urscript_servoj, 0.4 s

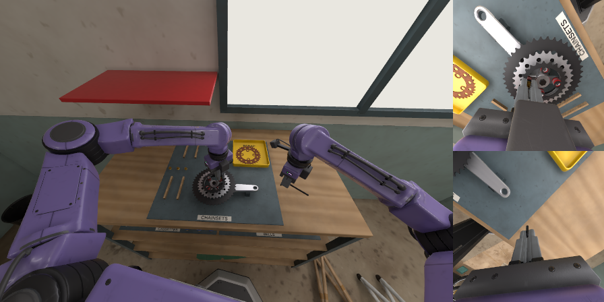R joints 79 41 108 108 -48 -129 -131, 470 -129 124, 0 0 -100, 89 -45 0, 4. L joints 107 39 72 107 -51 -95 -41, 471 122 89, -1 0 -100, -73 69 0, 8. Torso joints 731. Base. Head 13 46. Camera 129 17 598, 68 15 -72, 22 -98 0
servoj([1.3788, 0.7069, 1.8883, 1.8785, -0.8444, -2.2567, -2.2914]) # right
rq_move(244) # right
servoj([1.8591, 0.6859, 1.2498, 1.8648, -0.8884, -1.6517, -0.7087]) # left
rq_move(233) # left
set_torso([0.731])
set_base([0.000, 0.000, 0.0000])
set_head([0.2199, 0.7998])

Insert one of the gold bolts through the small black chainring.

servoj([1.3794, 0.7061, 1.8876, 1.8785, -0.8438, -2.2572, -2.2903]) # right
rq_move(255) # right
servoj([1.7050, 0.7160, 1.4246, 1.8730, -0.9352, -1.7893, -1.6749]) # left
rq_move(255) # left
set_head([0.2184, 0.8005])
